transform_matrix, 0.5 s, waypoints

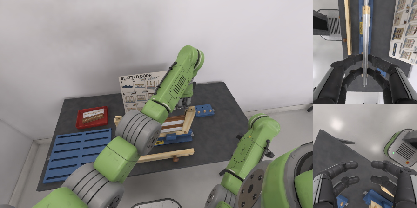R 300 -463 918, -5 -11 -99, -58 82 -6, 25, tips 18 -20 131, 18 20 131, -18 20 130, -18 -20 131. L 526 -193 1079, 0 1 -100, 100 0 0, 4, tips 18 10 146, 18 -10 146, -18 -10 147, -18 11 146. Base. Head -9 52. Camera 108 -14 1635, 61 -9 -78, -15 -99 0
right matrix: -0.816 -0.575 -0.054 0.300 -0.568 0.816 -0.107 -0.463 0.105 -0.057 -0.993 0.918; gripper: 0.025; thumb: 0.018 -0.020 0.131; index: 0.018 0.020 0.131; middle: -0.018 0.020 0.130; ring: -0.018 -0.020 0.131
left matrix: -0.004 1.000 -0.002 0.526 1.000 0.004 0.012 -0.193 0.012 -0.002 -1.000 1.079; gripper: 0.004; thumb: 0.018 0.010 0.146; index: 0.018 -0.010 0.146; middle: -0.018 -0.010 0.147; ring: -0.018 0.011 0.146
base: 0.000 0.000 0.000
head: -0.150 0.900

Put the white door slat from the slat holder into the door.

right matrix: -0.816 -0.575 -0.053 0.300 -0.568 0.816 -0.107 -0.463 0.105 -0.057 -0.993 0.918; thumb: 0.018 -0.021 0.130; middle: -0.018 0.019 0.131
left matrix: -0.004 1.000 -0.003 0.528 1.000 0.004 0.003 -0.192 0.003 -0.003 -1.000 1.051; gripper: 0.000; thumb: 0.018 -0.004 0.139; index: 0.018 0.010 0.136; middle: -0.018 0.013 0.135; ring: -0.018 -0.012 0.135
